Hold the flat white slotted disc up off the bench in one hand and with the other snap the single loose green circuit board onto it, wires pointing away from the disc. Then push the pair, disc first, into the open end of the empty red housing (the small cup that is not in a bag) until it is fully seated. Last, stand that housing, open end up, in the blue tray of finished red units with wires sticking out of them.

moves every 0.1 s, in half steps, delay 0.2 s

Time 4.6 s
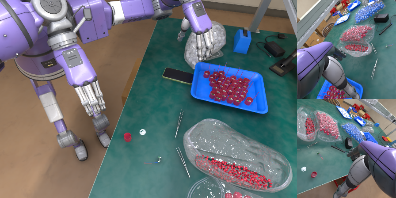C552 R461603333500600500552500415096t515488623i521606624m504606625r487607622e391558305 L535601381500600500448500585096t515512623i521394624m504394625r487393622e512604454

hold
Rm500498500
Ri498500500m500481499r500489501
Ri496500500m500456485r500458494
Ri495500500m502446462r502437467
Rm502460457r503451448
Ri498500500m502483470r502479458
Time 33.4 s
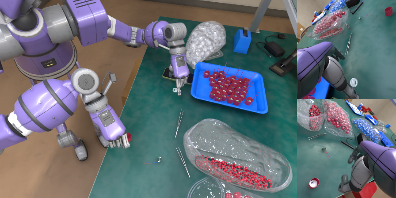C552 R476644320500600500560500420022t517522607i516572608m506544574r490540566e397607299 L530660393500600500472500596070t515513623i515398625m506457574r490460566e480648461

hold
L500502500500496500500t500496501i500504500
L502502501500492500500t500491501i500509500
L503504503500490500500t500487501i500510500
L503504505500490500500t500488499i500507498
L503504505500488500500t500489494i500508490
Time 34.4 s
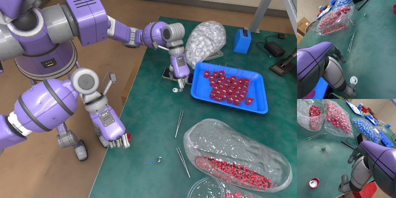C552 R476644319500600500560500420022t517522607i516572608m506544574r490540566e397607299 L531662394500600500461500592035t516489615i516421612m506457574r490460566e477650462

L503504505500488500500t500497498i500504500
L503504505500488500500i500501499
L503506505500488500500t500493499i501507498m500500498r500500499
L503506503500488500500t500499500i500501500m500499500r499500500
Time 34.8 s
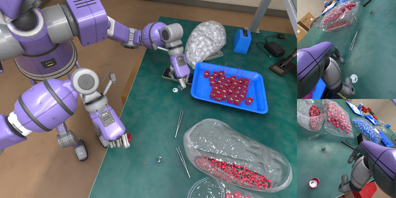C552 R476644319500600500560500420022t517522607i516572608m506544574r490540566e397607299 L532663395499600499452500588024t516481606i517427608m506457574r490460566e476651462

L503508503500488500500t500496499i500504499m500500499
L503508503502488499500t501500500i500497501m500500501r500500501
L501510504502488499500
L501512502500488500500t500501501e488512493
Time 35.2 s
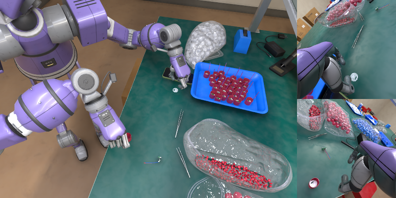C552 R476644319500600500560500420022t517522607i516572608m506544574r490540566e397607299 L532664396499600500445500583019t516477606i517430607m506456573r490460566e474652462

L500514500500488500500e485514492
L500516500500488500500
L500516500500488500500
L500514500500492500500
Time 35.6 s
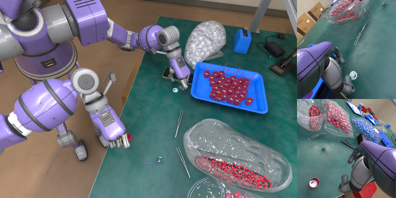C552 R476644319500600500560500420022t517522607i516572608m506544574r490540566e397607299 L532666396500600500439500579021t517478607i517428608m506456574r490460566e472654460

L500508500500494500500
L500504500
L500502500
hold
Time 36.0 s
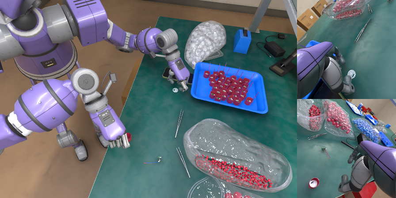C552 R476644319500600500560500420022t517522607i516572608m506544574r490540566e397607299 L532669396499600500434500575021t517478607i517428608m506456574r490460566e470655460

hold
L500504500
L500508500
L500512500
L500512500
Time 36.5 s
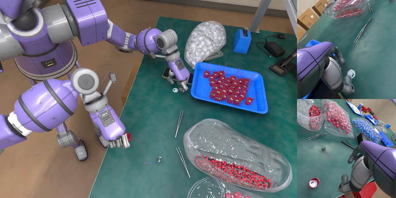C552 R476644319500600500560500420022t517522607i516572608m506544574r490540566e397607299 L532670396499600500434500575021t517478607i517428608m506456574r490460566e470655460

L500512500
L500512500
L500512500
L500512500
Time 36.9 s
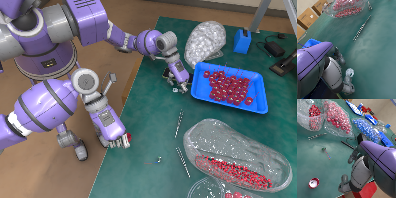C552 R476644319500600500560500420022t517522607i516572608m506544574r490540566e397607299 L532673396499600500434500575021t517478607i517428608m506456574r490460566e468656460

L500512500
L500512500
L500510500
L500512500
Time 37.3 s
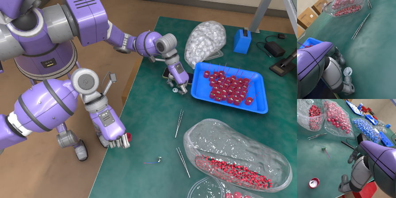C552 R476644319500600500560500420022t517522607i516572608m506544574r490540566e397607299 L532675396499600500434500575021t517478607i517428608m506456574r490460566e467656460

L500512500
L500512500
L500500500
Li499500501
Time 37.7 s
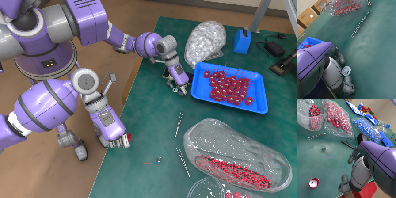C552 R476644320500600500560500420022t517522607i516572608m506544574r490540566e397607299 L532676396500600500434500575021t517478606i517428607m506456574r490460566e466657460

hold
hold
hold
hold
Lt501495499i501504500
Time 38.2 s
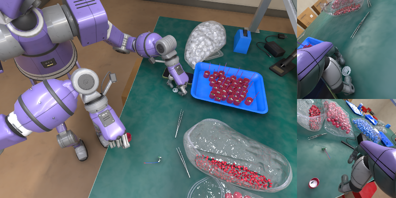C552 R476644319500600500560500420022t517522607i516572608m506544574r490540566e397607299 L532676396500600500434500575021t516478607i517428608m506456574r490460566e467657460

L501500502i501505500
Lt501496500
Li500505500
Lt500499500i500505500
Lt500498500i500505500
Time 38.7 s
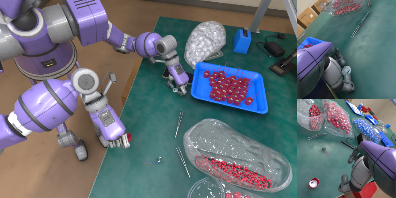C552 R476644319500600500560500420022t517522607i516572608m506544574r490540566e397607299 L532676396499600500434500575013t518473606i518433608m506456574r490460566e466657460

Lt500497500i501505500
Lt500501500i500501500
L500502500t500498499i500502499m500500499r500500499
Lt500497498i500503498m500500497r500500497
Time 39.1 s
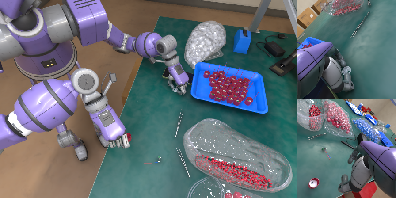C552 R476644319500600500560500420022t517522607i516572608m506544574r490540566e397607299 L532676396500600500434500575011t517473607i518437608m506456574r490460566e467656460

Lt501495498i501504498
Lt500496498i501505498m500500497r500500497
Lt500495498i501506498m500500497r500500497
Li501507498m500500497r500500497
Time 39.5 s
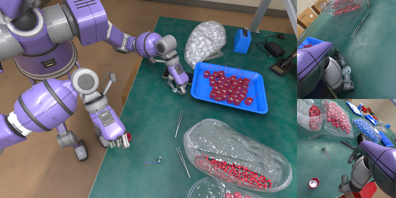C552 R476644320500600500560500420022t517522607i516572608m506544574r490540566e397607299 L532676397500600500434500575010t518472607i518437608m506456571r490460563e466656460

L499504498
Lt500494497i501507497m500500497r500499497
hold
L499496498m500500497r500499497
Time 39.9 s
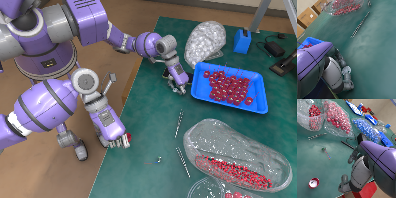C552 R476644320500600500560500420022t517522607i516572608m506544574r490540566e397607299 L532676396500600500434500575010t517472607i518437608m506456568r490459560e466657460

L495482491500504500500
L488468480502510499500t501495498i501506498m500499497r500499498
L477464463502520499500t501498498i501504498
L468470449500528500500m500499500r500499501
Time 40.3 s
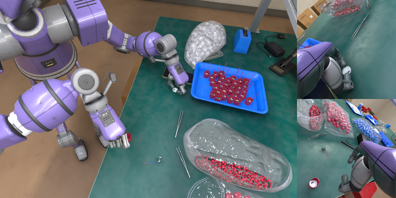C552 R476644319500600500560500420022t517522607i516572608m506544574r490540566e397607299 L531673395500600500437500577010t517471607i518437608m506456564r490458557e469656460

L463482440498532501500t500499499m500500502r500500502
L460492436500532500500t499499499m500501503r500501502
L460498434500532500500r500501502
L462498436500530500500
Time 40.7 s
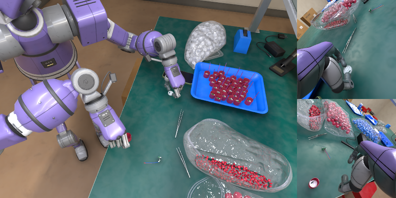C552 R476644320500600500560500420022t517522607i516572608m506544574r490540566e397607299 L524669383500600501454500589010t518471607i518437608m506456565r490458558e475654458

L460500434498530501500i500503499m500500501e529502469
L460500434498530501500t500498499i501504499
L459500432499530502500
L460500434501530502500
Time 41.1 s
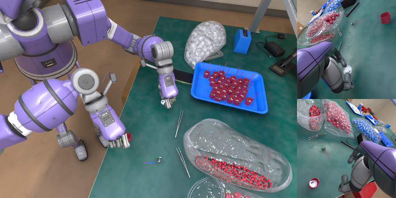C552 R476644319500600500560500420022t517522607i516572608m506544574r490540566e397607299 L514668368500600501477500597009t518471607i518437608m506456567r490458559e482654452

L460500436500530500500i500505498m500500499
L460500434498530501500t500497498i500505497r500500499
L460500434498530501500t500496498i501506497m500499498r500499498e525504446
L462506438498528501500m500499498e516508444
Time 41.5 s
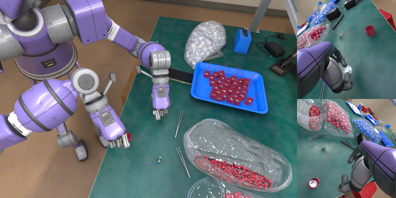C552 R476644320500600500560500420022t517522607i516572608m506544574r490540566e397607299 L507668357500600501495499600009t518471607i518437608m506456566r490458559e489653444

L464518441498522501500m500499498r500499498
L470528450498514501500t500497498i501505498m500500498
L479530466
L486526479t499499498i500504498m500500501r500500501
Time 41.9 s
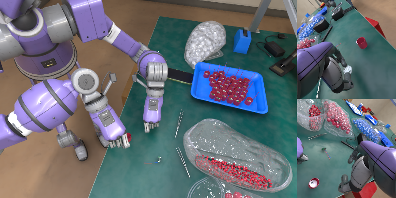C552 R476644319500600500560500420022t517522607i516572608m506544574r490540566e397607299 L500672345500600501511499599010t518471607i518437608m506455564r490457556e491655434

L494518491500500500500m500501502r500501502
L499510498m500501503
L502506499
Lt500498499r500500501
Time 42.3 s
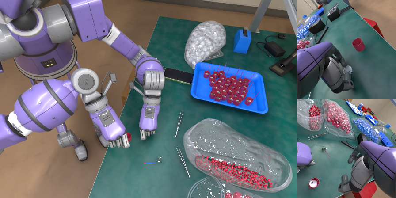C552 R476644320500600500560500420022t517522607i516572608m506544574r490540566e397607299 L498675342500600500512500599010t518471606i518437608m506456566r490458558e490656432

L500506500t500497499
Li501505498m500500499r500500499
Lt500496498m500499498
Lt500495498i501506498r500499498
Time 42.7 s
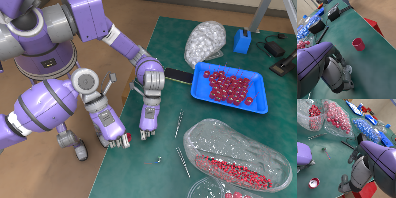C552 R476644320500600500560500420022t517522607i516572608m506544574r490540566e397607299 L498676342500600500512500599009t518471607i518437608m506456566r490458558e489656432

L500500500m500499498
Lr500499499
hold
Lt500495497r500500499
Lt500497498i501505498
Lt500499499i500501499
Lt500501500i500499500r500500501
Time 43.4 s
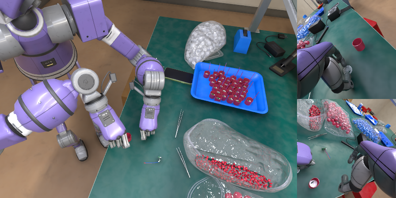C552 R476644319500600500560500420022t517522607i516572608m506544574r490540566e397607299 L498676342500600500512500599010t518471607i518437608m506455563r490457556e490656432

Lt500502500
Lt500503500i500498500
Lt500503500i500497500
Lt499506500i499493500m500501504r500501503
Lt499504500m500500506r500502506
Lm500500506r500502507
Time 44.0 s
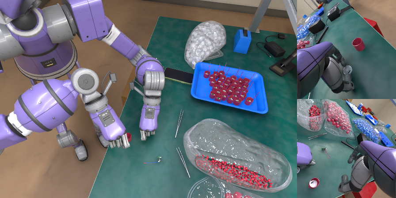C552 R476644319500600500560500420022t517522607i516572608m506544574r490540566e397607299 L498676342500600500512500599015t518474607i518434608m506455563r490457557e490656432

Lm500500506
L500494500m500501505r500501503
L500474500
L505452503501498504500r500500501
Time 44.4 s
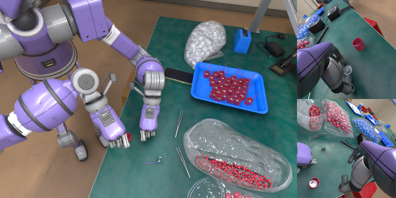C552 R476644319500600500560500420022t517522607i516572608m506544574r490540566e397607299 L498676342500600501512500599020t517478607i517429608m506456571r490459564e490656432

L515446508504494514500m500500501r500500501
L527452516504490524500
L534462520506486531500
L537466521507484535500
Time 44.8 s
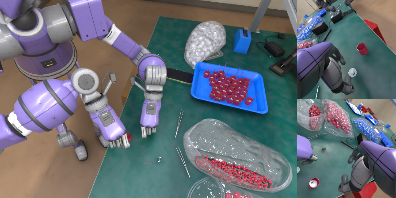C552 R476644319500600500560500420022t517522607i516572608m506544574r490540566e397607299 L499667343494600502509499600020t517478607i517429608m506456574r490460566e494653429

L537470521509484535500
L537470523509484535500
L537470523507484535500
L537470523507484535500e523476500
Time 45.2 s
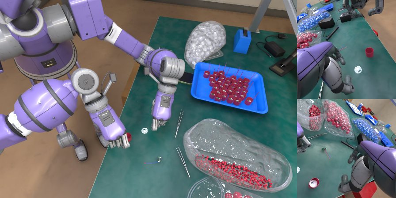C552 R476644319500600500560500420022t517522607i516572608m506544574r490540566e397607299 L506660348470595506499494600020t517478607i517429608m506456574r490460566e498649428

L537470521507486535500e527466509
L535472522508486531500e529460517
L527478517507488525500e523468517
L520484513505490517500e516478512
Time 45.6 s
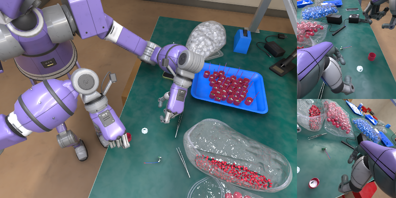C552 R476644319500600500560500420022t517522607i516572608m506544574r490540566e397607299 L513653352447584506491487599020t517478607i517429608m506456574r490460566e504643429

L510494506503496510500e506490507
L502498501
L500500500500500500500
hold
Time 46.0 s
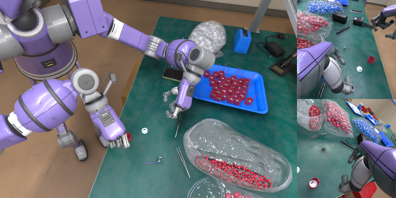C552 R476644319500600500560500420022t517522607i516572608m506544574r490540566e397607299 L516650354437578506487483598020t517478607i517429608m506456574r490460566e506640430

hold
Lt500502504i500496506m500500505
Lt501511514i501484516m499495525
Lt500524517i502472516m498470545
Lt500529511i506476509m498447542
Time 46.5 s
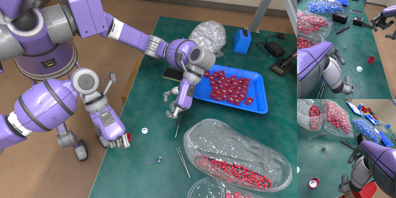C552 R476644319500600500560500420022t517522607i516572608m506544574r490540566e397607299 L516650354438578505487483598023t517479610i517426613m507457578r490460566e506640430

Lt499521503i506484500m499450523
Lt498511499m503466505
Lt498504499i502497499m502484500
Lm502493499
